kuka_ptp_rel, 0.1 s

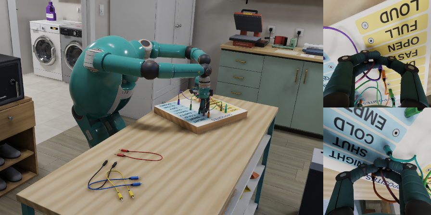R joints 114 25 -78 57 89 -83 -43, 614 30 65, 8 3 -100, -17 99 2, 0, tips 0 -6 128, 12 1 128, -12 0 127. L joints 89 69 -57 105 88 -94 -77, 505 233 70, -1 1 -100, 67 74 0, 0, tips 0 7 129, 12 -2 130, -12 -1 129. Torso joints 395. Base. Camera 1202 -1532 705, -45 82 -35, 87 50 6

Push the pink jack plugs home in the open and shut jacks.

R: PTP_REL {A1 0.37, A2 -0.12, A3 0.25, A4 -0.35, A5 0.16, A6 -0.45, A7 -0.15}
R: GRIP(23.5)
R: SET_thumb({thumb_x 0.0, thumb_y -4.4, thumb_z 1.2})
R: SET_index({index_x 0.0, index_y 1.0, index_z -0.7})
L: PTP_REL {A1 0.14, A2 0.10, A3 0.14, A4 0.02, A5 0.22, A6 -0.23, A7 -0.02}
L: GRIP(22.7)
L: SET_thumb({thumb_x 0.0, thumb_y 4.4, thumb_z 0.7})
L: SET_index({index_x 0.0, index_y -1.3, index_z -0.9})
L: SET_middle({middle_x 0.0, middle_y 0.6, middle_z -1.1})
